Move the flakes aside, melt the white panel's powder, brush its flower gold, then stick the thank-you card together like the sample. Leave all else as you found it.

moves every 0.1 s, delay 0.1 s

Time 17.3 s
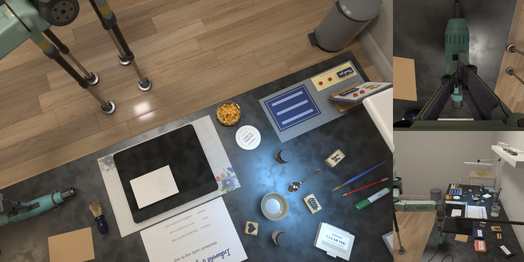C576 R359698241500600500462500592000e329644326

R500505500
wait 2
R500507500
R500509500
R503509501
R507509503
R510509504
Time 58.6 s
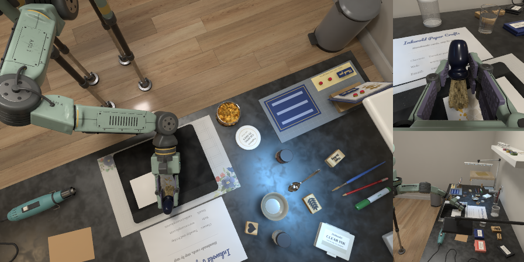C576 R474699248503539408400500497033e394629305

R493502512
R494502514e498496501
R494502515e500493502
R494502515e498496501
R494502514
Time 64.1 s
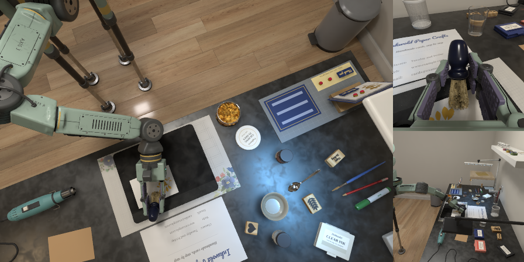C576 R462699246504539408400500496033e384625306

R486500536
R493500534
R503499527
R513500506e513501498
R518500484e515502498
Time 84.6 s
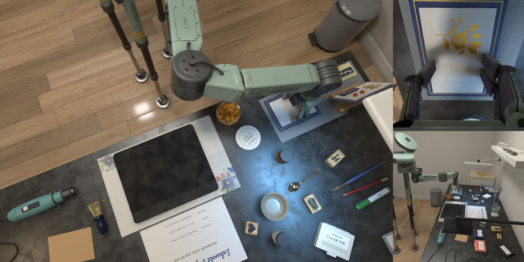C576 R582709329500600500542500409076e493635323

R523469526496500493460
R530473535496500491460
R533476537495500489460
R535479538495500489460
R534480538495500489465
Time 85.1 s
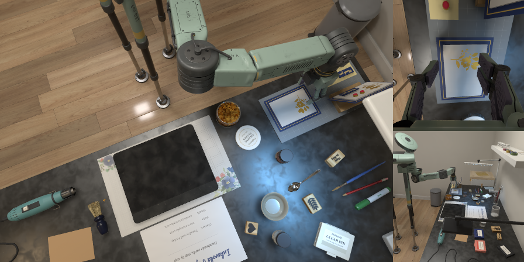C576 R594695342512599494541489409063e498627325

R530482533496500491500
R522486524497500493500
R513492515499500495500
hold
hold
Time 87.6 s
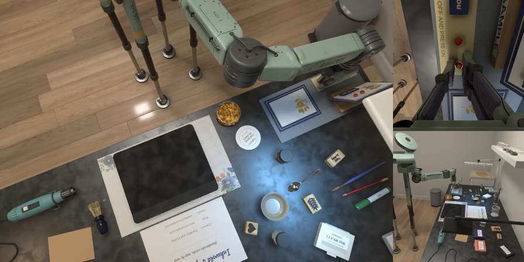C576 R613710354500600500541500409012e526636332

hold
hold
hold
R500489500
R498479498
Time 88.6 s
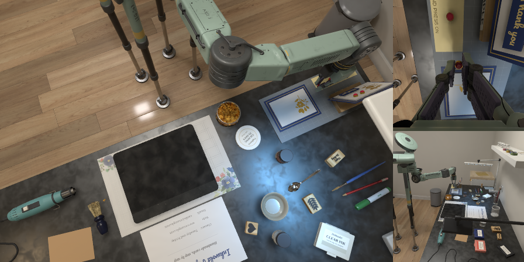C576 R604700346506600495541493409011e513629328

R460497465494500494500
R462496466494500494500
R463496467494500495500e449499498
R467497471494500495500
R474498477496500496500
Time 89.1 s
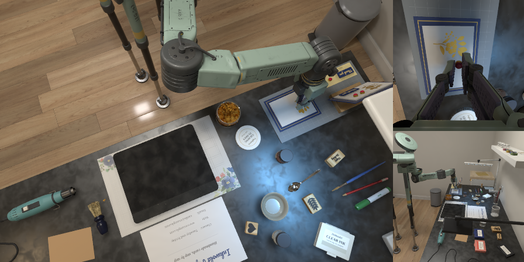C576 R584698328517597484540478411011e486626325

R486499488498500498500
hold
hold
hold
R499504498504500504500
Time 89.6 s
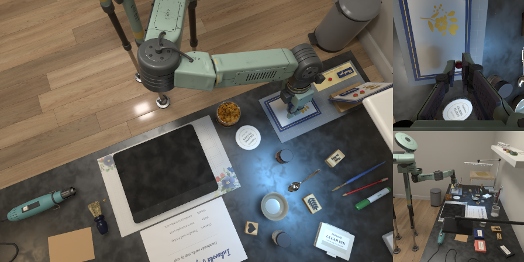C576 R577698322521596480539473412011e475626325

R498509496508500508500
R498513495511500511500
R498514495511500512500
R498515496509500510500
R499515497506500507500
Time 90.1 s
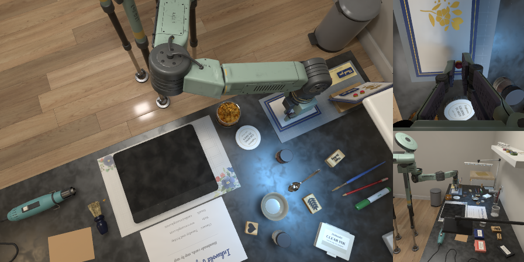C576 R576702320507600494541491409011e482630324

R499514498503500504500
R500512500
hold
R500502500500500500516
hold
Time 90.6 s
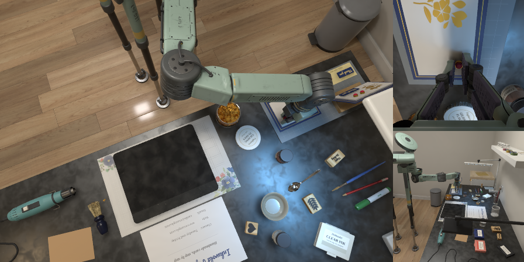C576 R576709319500600500542500409011e487634323

hold
R500500500
hold
hold
R500495500
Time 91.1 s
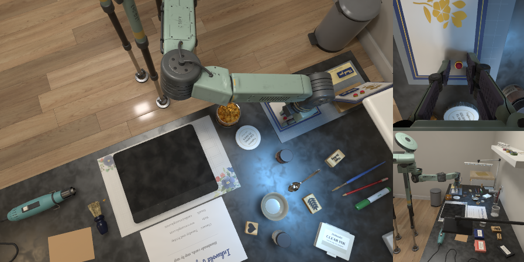C576 R576709319500600500542500409028e487634323

R500490499
R502490495
R504494491
R505499490
R505503490
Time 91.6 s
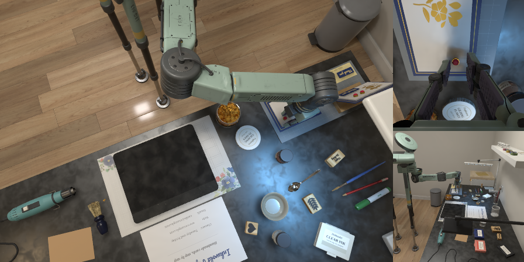C576 R577705318500600500542500409028e487632323

R503506494
R501507497
R500505500
R500504500
hold
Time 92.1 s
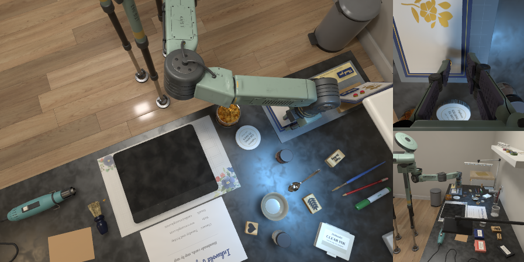C576 R578707315500600500542500409028e489634323

hold
hold
R500493500
R502483502500500499500
R512478513499500497500
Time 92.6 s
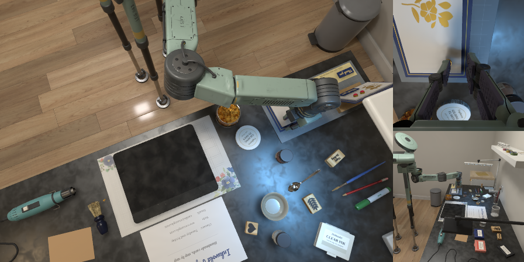C576 R578706315500600500542500409028e489633323

R524482526498500495500
R533490535497500494500
R535496537497500493500
R535498538497500493500
R536499539498500493500
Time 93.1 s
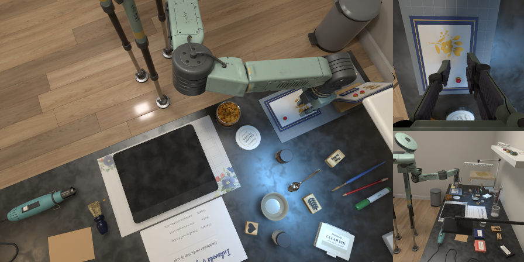C576 R592699330509599496541492409028e498629325

R537499539497500492500
R536499538497500492500
R536499539497500492500
R535499537498500493500
R531499533498500494500
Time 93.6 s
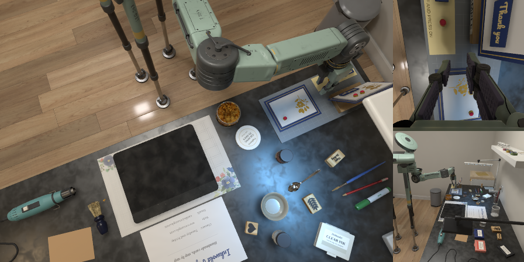C576 R609698348521597491540483410028e510628327

R525499526498500495500
R514499515499500496500
R505500505
hold
hold
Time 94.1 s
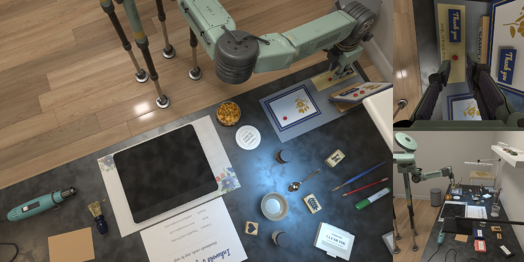C576 R619698359528595489538478410028e520628331

hold
R502505499502500506500
R504510498504500512500
R506514498506500515500
R506515498506500515500
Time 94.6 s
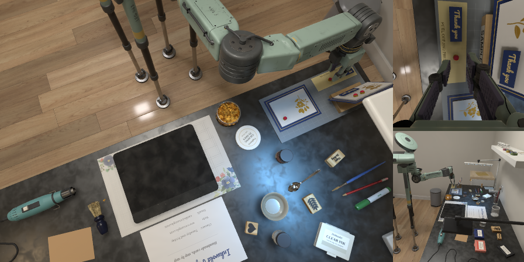C576 R620700358520598492540484410028e524629332

R505516499506500513500
R503516499504500510500
R501515499502500506500
R501512500
R500508500
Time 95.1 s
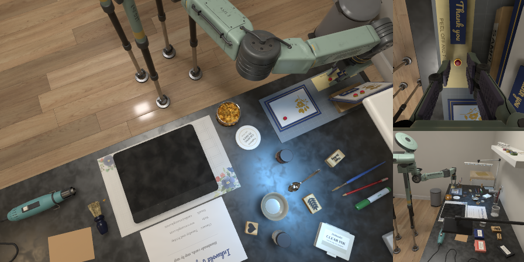C576 R622708358500600500541500409028e535636337

hold
R500500500
hold
R500500500500500500480
hold
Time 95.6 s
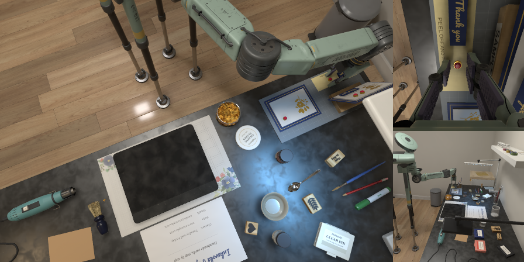C576 R622710358500600500541500409028e535637337

R500500500
hold
hold
hold
hold
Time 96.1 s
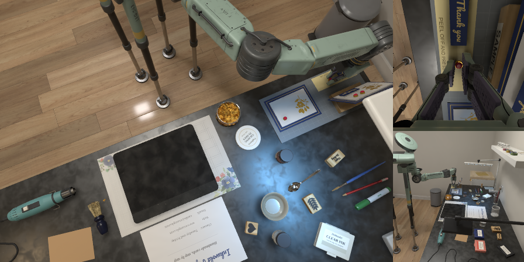C576 R622710358500600500541500409012e535637337

hold
hold
hold
R500488500
R497478498499499499500
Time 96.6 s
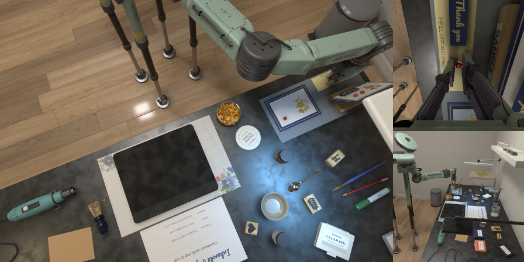C576 R622710358500600500541500409011e535637337

R485476487497496498500
R471481475495493496500
R462488467494491495500
R458493465494490495500
R458496465493489496500
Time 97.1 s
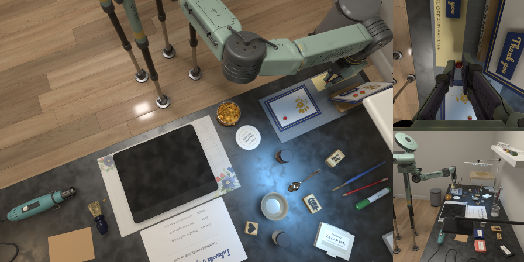C576 R612700349506600494549492413011e522630331

R458496464493489495500
R459497465493489495500
R458497465493490495500
R464497470494491496500
R472497477496493497500
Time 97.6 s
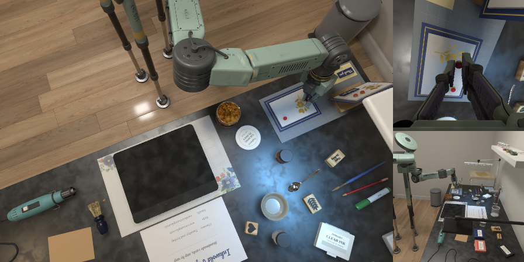C576 R591698331518597483563476426011e492626325

R485499487
R494500495499499500500
hold
hold
R499505498504500504500
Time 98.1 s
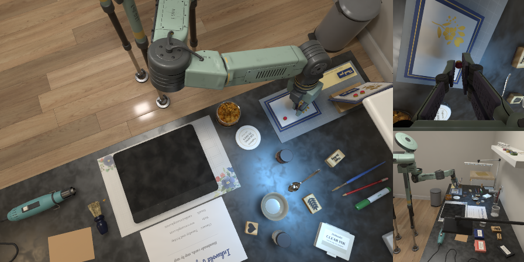C576 R583698325521596481567471431011e481626325

R498509496508500509500
R498513494511500512500
R498514495511500512500
R498515496509500510500
R498515498506500507500
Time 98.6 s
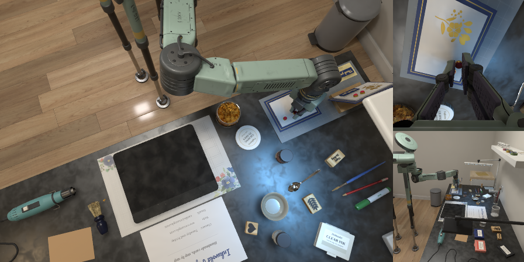C576 R582702323507600494570491429011e488629324

R499514499503500504500
R500512500
R500507499
R500503500500500500516
hold
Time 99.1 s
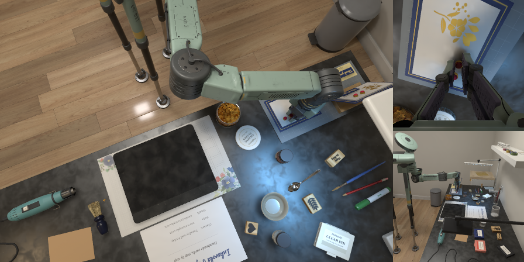C576 R582708322500600500570500429011e492633323

hold
hold
hold
hold
R500494500
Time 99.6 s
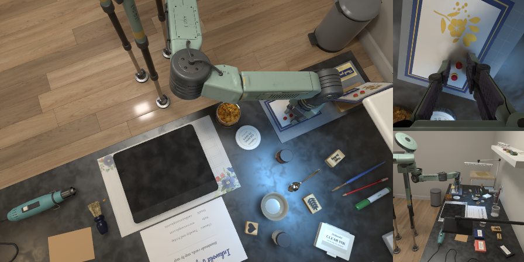C576 R582709322500600500570500429027e492634323

R501490499
R504490496
R506494493
R508499492
R508503492
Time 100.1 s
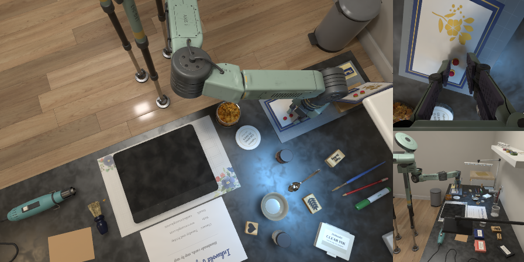C576 R583705321500600500570500429027e493632323

R505507495
R502508498
R500505500
R500504500
hold
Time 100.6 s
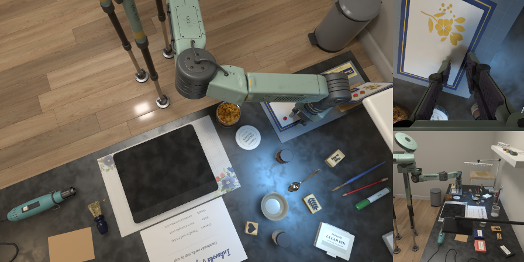C576 R585707318500600500570500429027e496634323

hold
hold
R501491500
R504480503500501499500
R516477516499503496500
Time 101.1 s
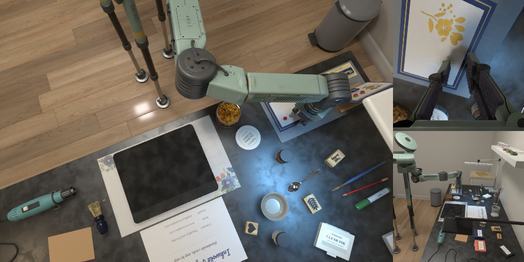C576 R585706318500600500570501429027e496633323

R529484530499506494511
R540492538499508493500
R542497539499508493500
R542499540499508492500
R542499541499508492500
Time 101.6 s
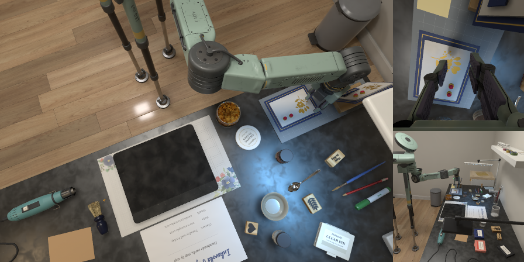C576 R600699333509600498562493422038e505630326

R541499540499509492500
R541499539499509492500
R542499540499508491500
R541499539499508492500
R537498535499507493500
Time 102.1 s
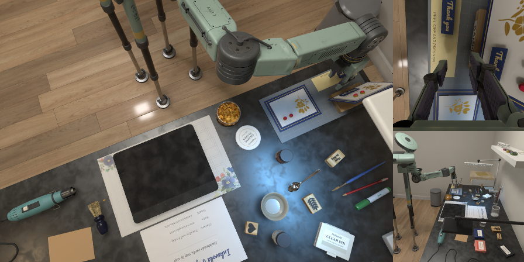C576 R622698354522597494548484414038e522629332

R531498529499506493500
R517499517
R505500505
hold
hold
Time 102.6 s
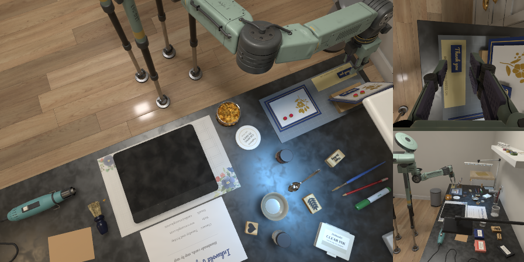C576 R635698366530595490539479410038e533628338

R500500500
hold
R501503499501500503500
R503508498503501509500
R505513497505501514500
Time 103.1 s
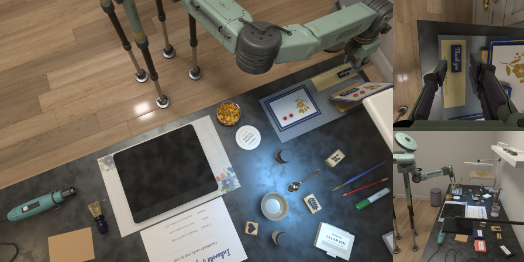C576 R635698366529595491539480410038e534629338

R506515498505500516500
R504515498505500515500
R503515499504500513500
R502516499502500509500
R502515500501500504500
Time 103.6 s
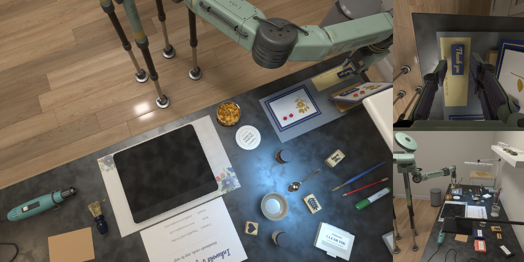C576 R637705364504600499541498409038e546636346

R500511499
hold
R500501500
hold
R500500500500500500480
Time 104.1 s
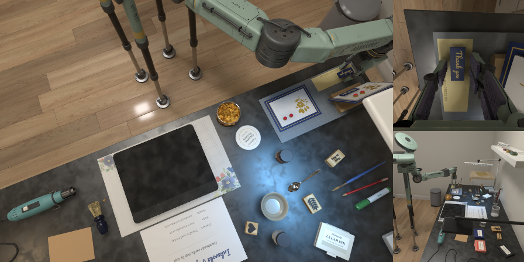C576 R637710364500600500541500409038e549639347

hold
R500500500
hold
hold
hold
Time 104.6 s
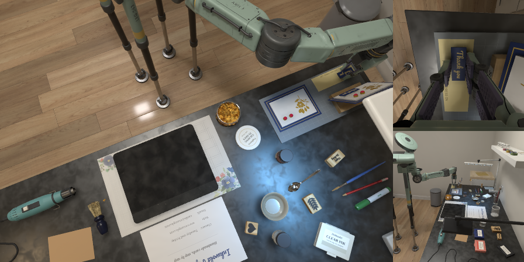C576 R637710364500600500541500409024e549639347

hold
R500500500500500500493
R500500500500500500504
hold
hold
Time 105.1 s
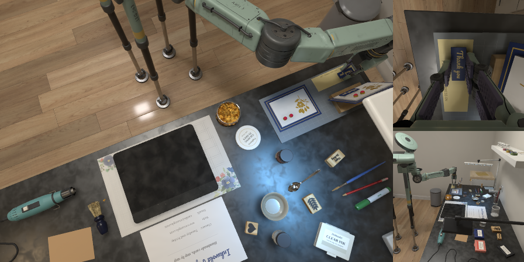C576 R637710364500600500541500409024e549639348

hold
hold
R500489500
R497479498499500500500
R484476492498500498500
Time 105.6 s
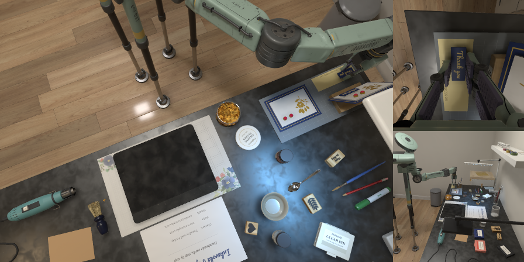C576 R637709364500600500541500409024e549639348

R469481484497500496500
R458488478497500495500
R453493476496500495500
R453497476496500495500
R453497476496500495500
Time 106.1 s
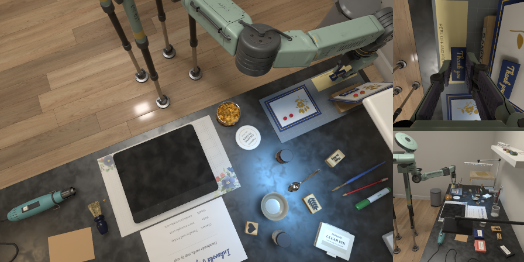C576 R621700356508600494541492409024e530629336

R454497476496500496500
R452497475496500495500
R453497476496500495500
R454497476496500495500
R460497480497500496500
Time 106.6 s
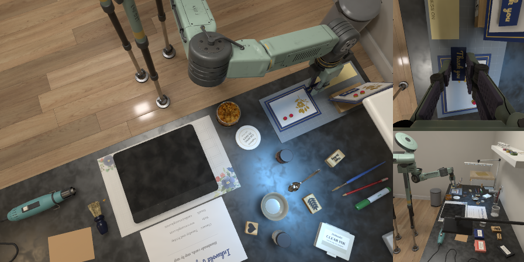C576 R597698344518598487540481410024e501623327

R468498484498500497500
R482499491
R494500496499500500500
hold
hold
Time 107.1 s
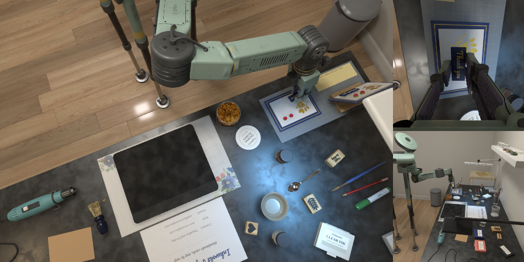C576 R584697337522596483539475411024e484621326

R494505496504500505500
R487510491508500509500
R483513488510500512500
R483514488510500513500
R487514491508500511500
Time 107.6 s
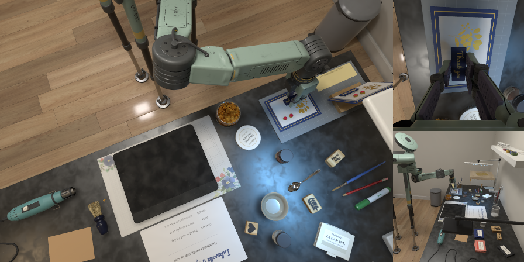C576 R579701334512599492541487410024e484624325

R491515494505500508500
R496514497
R498513499
R500508500500500500500
R500502500500500500514
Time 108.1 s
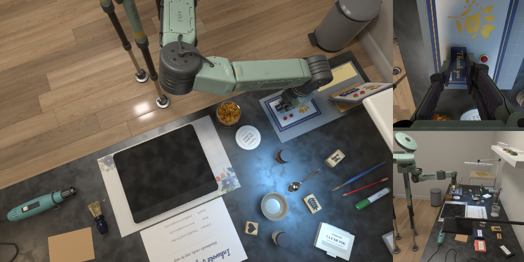C576 R575708331500600500542500409024e487628324

R500501500
hold
hold
hold
hold
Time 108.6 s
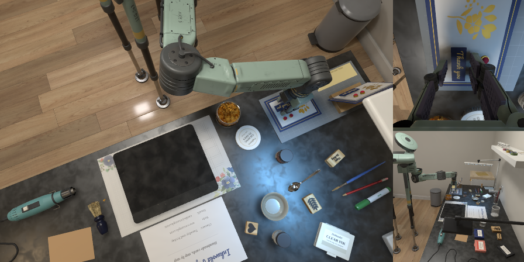C576 R575709331500600500541500409038e487629324

R500495500
R499490502
R497491507
R495496512
R494500514
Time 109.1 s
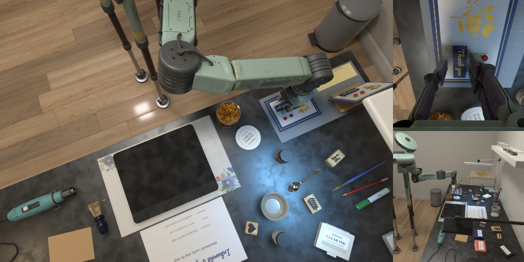C576 R575706332500600500542500409038e486627324

R494503512
R496506507
R499508502
hold
hold
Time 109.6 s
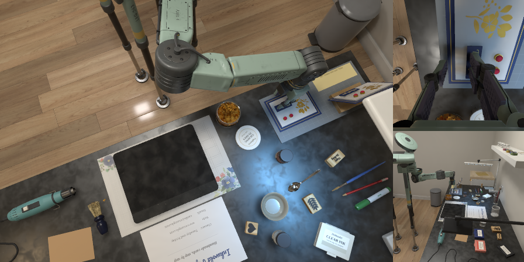C576 R572707337500600499541499409038e485627324

hold
hold
hold
R500494500
R501482501
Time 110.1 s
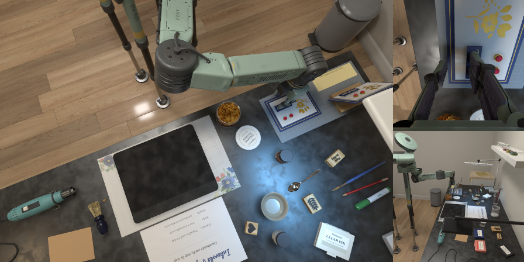C576 R572707337500600499541499409038e485627324

R507468506499500497500
R513461514497500494540e498487504
R520461521495500491540e501499500
R524464525494500489540e505499500
R525466527493500488540e508493502
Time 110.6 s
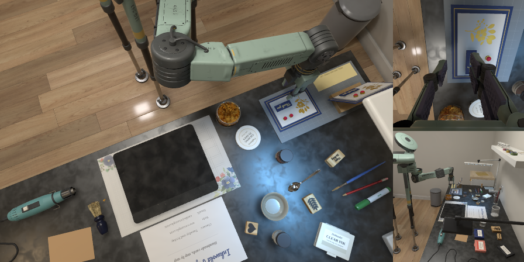C576 R578690343510599494541491409045e485622326

R526466528493500487540e512498501
R522472523495500489540e512502500
R516479517496500492540e509498501
R509488510498500495540
R503496504499500498537
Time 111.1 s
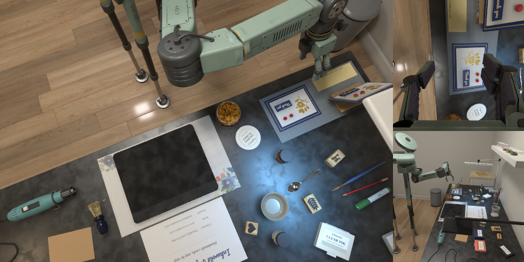C576 R589677354527595485538475411084e489621326

hold
hold
hold
hold
hold
